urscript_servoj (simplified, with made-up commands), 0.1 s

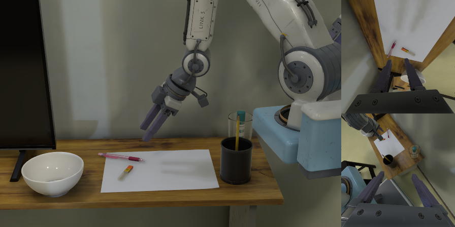R joints -28 -6 145 62 27 115, 518 52 760, 18 55 -82, 67 -68 -31, 80. L joints 30 38 133 41 -26 20, 608 459 577, 25 48 -84, -96 3 -28, 36. Torso joints 426. Camera -485 627 1105, 90 -19 -40, -21 -98 -1
right: servoj([-0.4872, -0.0968, 2.5297, 1.0754, 0.4756, 2.0107])
right: rq_move(0)
left: servoj([0.5319, 0.6631, 2.3293, 0.7114, -0.4573, 0.3501])
left: rq_move(140)
set_torso([0.426])

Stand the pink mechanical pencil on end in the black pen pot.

left: servoj([0.4861, 0.7974, 2.2689, 0.6457, -0.5770, 0.1134])
